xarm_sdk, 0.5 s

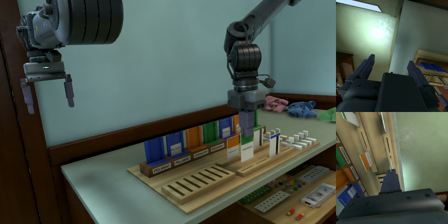R 208 -170 134, 0 0 -100, -100 0 0, 1. L 526 277 259, 0 0 -100, 0 -100 0, 94. Base. Camera -225 380 349, 82 -54 -20, -56 -82 -9
right.set_servo_cartesian([207.6, -170.0, 134.1, -179.9, 0.1, -90.0])
right.set_gripper_position(9)
left.set_servo_cartesian([525.6, 276.7, 259.3, 180.0, 0.0, 0.0])
left.set_gripper_position(850)
base.move(0.0, 0.0, 0.0)

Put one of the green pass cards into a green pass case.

right.set_servo_cartesian([295.5, -195.8, 209.2, -180.0, 0.0, -90.1])
right.set_gripper_position(0)
left.set_servo_cartesian([525.7, 276.6, 259.4, 180.0, 0.0, 0.0])
base.move(0.0, 0.1, 0.0)
